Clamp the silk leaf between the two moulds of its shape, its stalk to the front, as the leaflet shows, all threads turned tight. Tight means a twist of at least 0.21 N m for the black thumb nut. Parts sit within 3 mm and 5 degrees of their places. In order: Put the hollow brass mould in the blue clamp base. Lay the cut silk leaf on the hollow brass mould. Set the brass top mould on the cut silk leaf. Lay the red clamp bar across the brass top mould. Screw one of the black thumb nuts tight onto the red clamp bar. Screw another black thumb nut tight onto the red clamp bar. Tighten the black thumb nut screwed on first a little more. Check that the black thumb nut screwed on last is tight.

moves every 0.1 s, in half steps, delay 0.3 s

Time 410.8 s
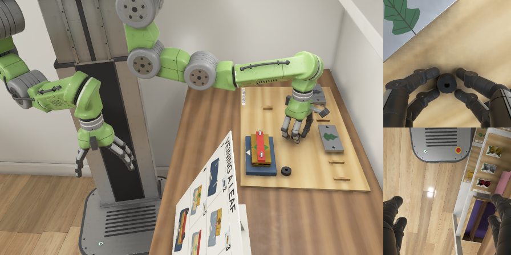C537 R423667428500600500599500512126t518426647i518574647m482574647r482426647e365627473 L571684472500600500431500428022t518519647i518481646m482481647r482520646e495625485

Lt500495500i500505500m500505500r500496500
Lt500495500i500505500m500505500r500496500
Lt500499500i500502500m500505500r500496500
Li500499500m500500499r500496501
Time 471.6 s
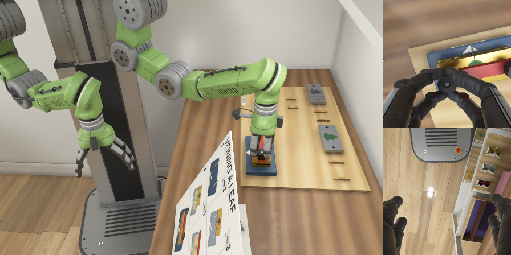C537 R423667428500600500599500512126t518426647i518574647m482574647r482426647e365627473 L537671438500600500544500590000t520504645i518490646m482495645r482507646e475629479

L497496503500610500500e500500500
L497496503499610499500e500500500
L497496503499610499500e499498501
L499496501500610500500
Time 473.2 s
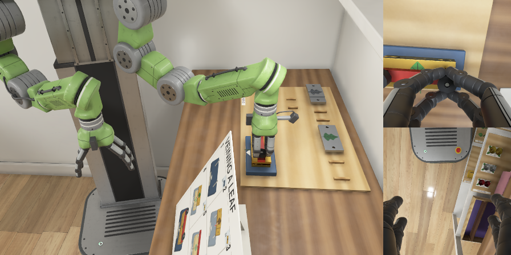C537 R423667428500600500599500512126t518426647i518574647m482574647r482426647e365626473 L537671438500600501493500400000t520504645i518490646m482495645r482507646e476634478

L499498501499494499500t499505500i500501499m500497499r500501499
L499498501500492500500t499510501i500495501m500491501r500508501
L499498501500488500500t499510501i500494500m500490501r500509501
L499498501500470500500t498509501i500494501m500490502r500510501
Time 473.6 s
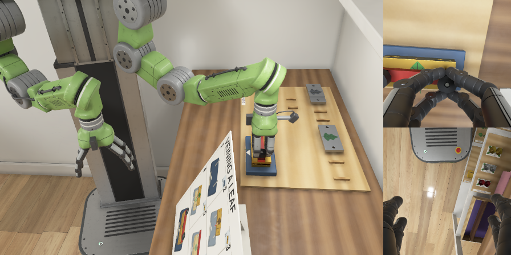C537 R423667428500600500599500512126t518426647i518574647m482574647r482426647e365626473 L537671438500600500493500400000t520505645i518490646m482494646r482507646e476634478

L499498501500446500500t499504500m500493501r500505500
L499498501500418500500t499500500i500499500m500498500r500501500
L497498503500396500500t500499500m500501500
L497498503500384500500
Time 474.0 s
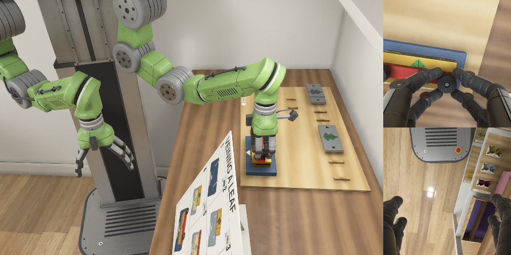C537 R423667428500600500599500512126t518426647i518574647m482574647r482426647e365626473 L537671438500600500506500400015t519516647i518485646m482485646r482515647e476633478

L499498501500382500500
L499498501500382500500
L499498501500382500500e496490501
L497498503500384500500e499502501
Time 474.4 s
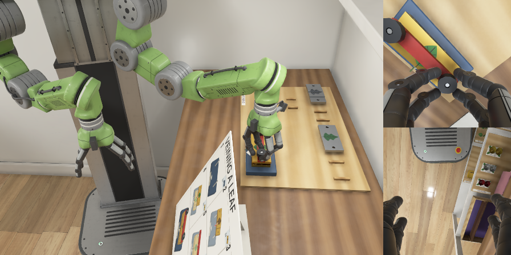C537 R423667428500600500599500512126t518426647i518574647m482574647r482426647e365626473 L537671438500600500571500430017t518517646i518484647m482483647r482517647e475629479

L497498503500384500500
L499498501500382500500e499494501
L497498500500382500500e500502500
L497498500500382500500e501506499
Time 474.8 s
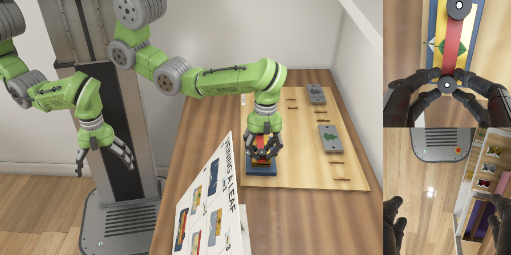C537 R423667428500600500599500512126t518426647i518574647m482574647r482426647e365627473 L537671438500600500599500510017t518516646i518484647m482484647r482516647e474626479

L499498501500382500500e500500500
L499498501500382500500e500498500
L499498501500382500500e500500500
L499498501500382500500e500502500
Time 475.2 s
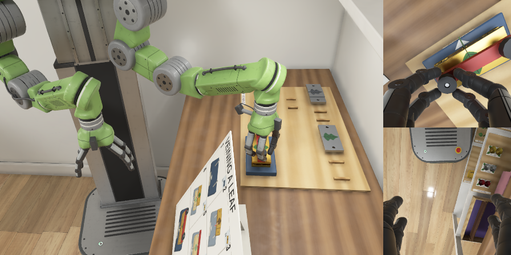C537 R423667428500600500599500512126t518426647i518574647m482574647r482426647e365627473 L537671438500600500555500584017t518516646i518484647m482484647r482516647e474626479

L499498501500382500500e500502500
L497498503500382500500e499500501
L496498501499384499500e499500501
L499498501499382499500e499500501
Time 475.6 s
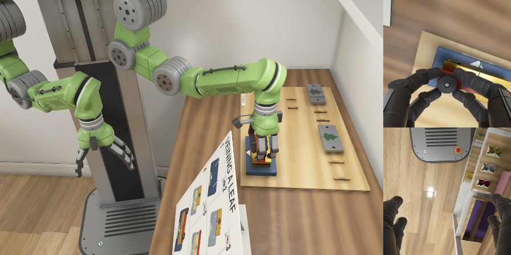C537 R423667428500600500599500512126t518426647i518574647m482574647r482426647e365627473 L537671438500600500470500595017t518516646i518484647m482484647r482516647e474626479

L499498501500382500500e501502499
L499498501500382500500e501498499
L497498500500382500500e500498500
L497498500500382500500e500502500
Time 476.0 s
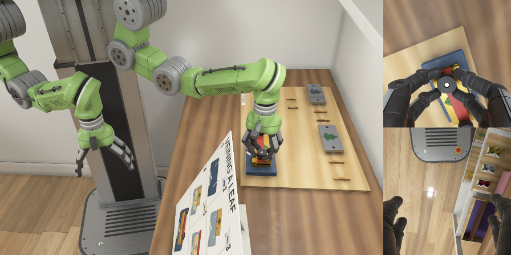C537 R423667428500600500599500512126t518426647i518574647m482574647r482426647e365627473 L537671438500600500407500538017t518516646i518484647m482484647r482516647e474626479

L497498503500382500500e500502500
L497498503499382499500e499496501
L499498501499386499500e499496501
L499498501500406500500
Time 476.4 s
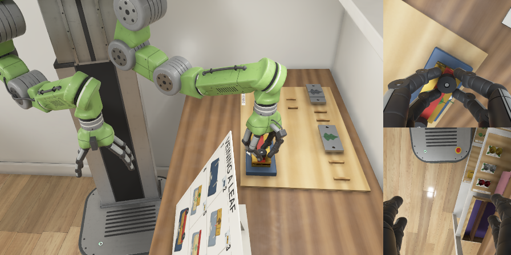C537 R423667428500600500599500512126t518426647i518574647m482574647r482426647e365627473 L537671438500600500412500452017t518516646i518484647m482484647r482516647e474626479

L499498501500432500500e500494500
L499498501500464500500
hold
hold
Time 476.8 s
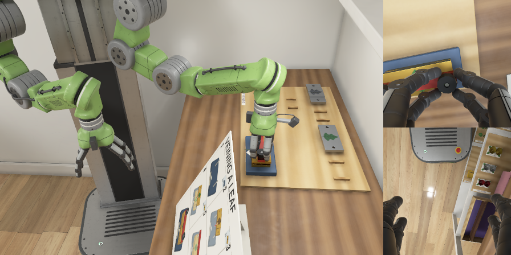C537 R423667428500600500599500512126t518426647i518574647m482574647r482426647e365627473 L537671438500600500474500403017t518516646i518484647m482484647r482516647e474624479

hold
L499498501501504499500t500495500i500505500m500505500r500495500
L499498501500508500500
L496498501500510500500t500495500i500505500m500505500r500495500
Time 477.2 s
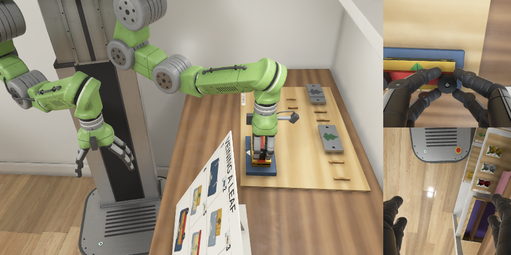C537 R423667428500600500599500512126t518426647i518574647m482574647r482426647e365627473 L537671438500600500490500401017t518516646i518484647m482484647r482516647e474624479

L496498501500514500500t500495500i500505500m500506500r500495500
L499498501500530500500t501500500i500501500m500506500r500494500
L499498501500552500500t500498499i500504498m500504498r500496498
L497498503499578499500t500493497i500512495m500510495r500490495
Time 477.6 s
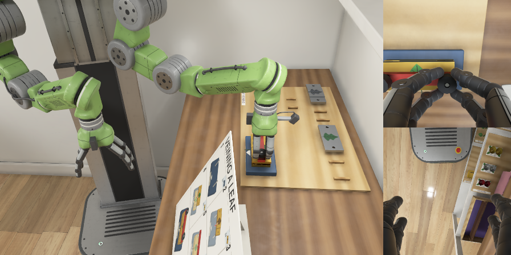C537 R423667428500600500599500512126t518426647i518574647m482574647r482426647e365627473 L537671438500600500485500401008t518512647i518488647m482488647r482513647e474624479

L499498501499598499500t499490496i500515493m500512494r500487493
L499498501500608500500t499490495i500516492m500513493r500486493
L499496501500610500500t499490495i500516492m500514493r500485493
L497496500500608500500t500489494i500518491m500516491r500483491
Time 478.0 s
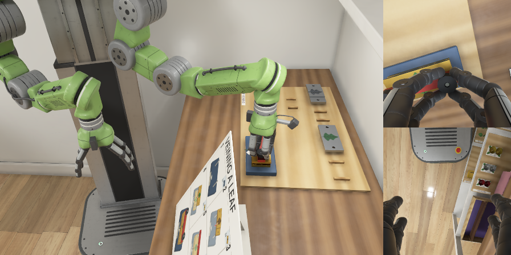C537 R423667428500600500599500512126t518426647i518574647m482574647r482426647e365627473 L537671438500600500449500414004t519510646i518489646m482492646r482509646e474626479

L497496500500608500500e503502497
L499496501500610500500t499490495r500484492e500494500
L497496500500610500500
L497496500500610500500e501502499
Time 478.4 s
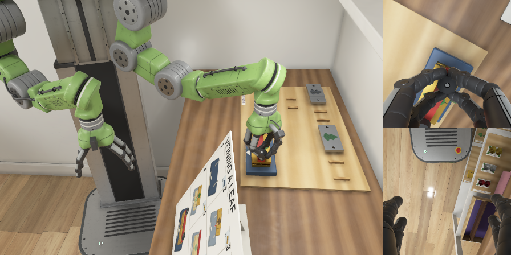C537 R423667428500600500599500512126t518426647i518574647m482574647r482426647e365627473 L537671438500600500403500477000t519508645i518491645m482493645r482507645e474629479

L497496500500610500500e501498499
L496496501500608500500e500496500
L496496501500608500500e500498500
L496496501500610500500e501500499
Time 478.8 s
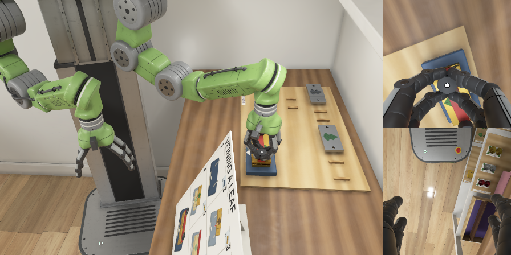C537 R423667428500600500599500512126t518426647i518574647m482574647r482426647e365627473 L537671438500600500417500556000t519507645i518492645m482494645r482507645e475630479

L496496501500610500500e501498499
L497496503500610500500e501496499
L497496503500610500500
L497496503500608500500
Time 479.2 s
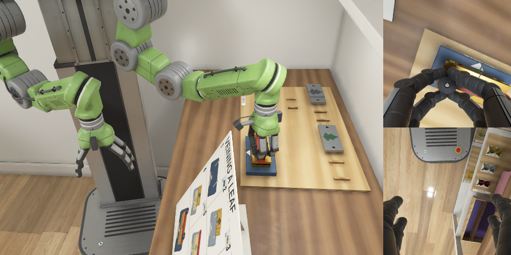C537 R423667428500600500599500512126t518426647i518574647m482574647r482426647e365627473 L537671438500600500484500599000t519507645i518492645m482494645r482507645e475630479

L497496503500608500500
L497496503500610500500
L497496503499610499500
L497496503499608499500
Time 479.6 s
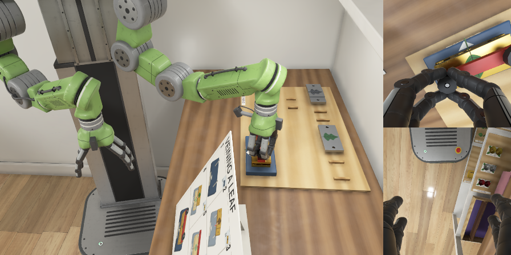C537 R423667428500600500599500512126t518426647i518574647m482574647r482426647e365626473 L537671438499600500561500579000t519507645i518492645m482494645r482507645e475631479

L497496503501608499500
L497496503501610499500
L497496503500610500500
L499494501500608500500
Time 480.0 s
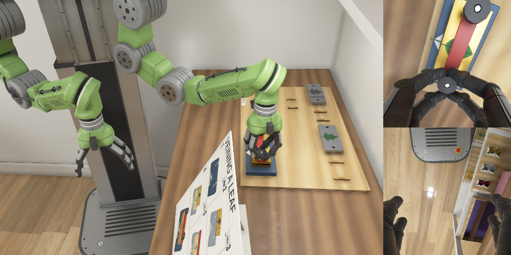C537 R423667428500600500599500512126t518426647i518574647m482574647r482426647e365626473 L537671438500600500600500509000t519507645i518492645m482494645r482507645e476634478

L499496501500608500500
L499496501500610500500
L499494501500606500500
L499496501499588499500
